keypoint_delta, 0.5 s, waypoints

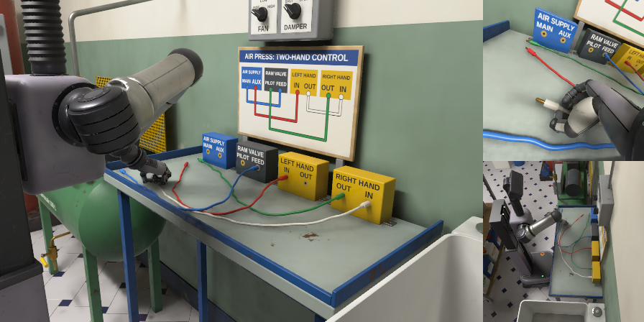R -261 387 1104, -12 88 46, 97 0 25, 9, tips 15 24 91, 15 55 92, 5 36 62, -8 34 55. Base. Camera 386, 0 27 96, 100 -1 0

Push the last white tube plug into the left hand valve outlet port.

R497503499508501503491501499t500505500i501490500m500500500r500500499 B500500500
